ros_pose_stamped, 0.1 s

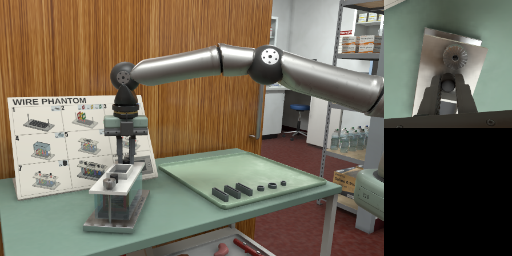R 725 -232 979, 0 0 -100, -100 -6 0, 18. Base. Camera 739 644 1242, -21 -96 -19, -98 21 4
pose: {position: {x: 0.7247, y: -0.2322, z: 0.9791}, orientation: {x: 0.727, y: -0.687, z: 0.000, w: 0.001}}
gripper: {position: 0.0179}
base: {forward: 0.0000, left: 0.0000, turn_left: 0.000}

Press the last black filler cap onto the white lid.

pose: {position: {x: 0.7247, y: -0.2323, z: 0.9821}, orientation: {x: 0.727, y: -0.687, z: 0.001, w: 0.000}}
gripper: {position: 0.0000}
